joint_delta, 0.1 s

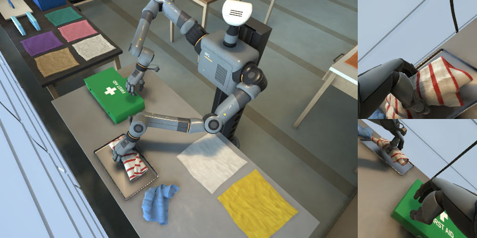R joints 133 100 -144 125 -107 38 -131, 480 -253 146, 1 1 -100, 100 8 1, 30, tips 16 24 123, 26 70 124, 6 70 125, -15 70 121. L joints 57 11 -41 61 20 -70 46, 741 17 71, 0 -1 -100, -100 1 0, 70, tips 17 7 123, 27 -80 125, 6 -79 125, -15 -79 121. Torso joints 632. Base. Camera 893 604 1106, -40 -46 -80, -78 63 3

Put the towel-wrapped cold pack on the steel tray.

R501502500501500501499499t500500500i500500500r500500500 L534476492401512559488485t501468502i499518497m500510498r500505499 B500500500
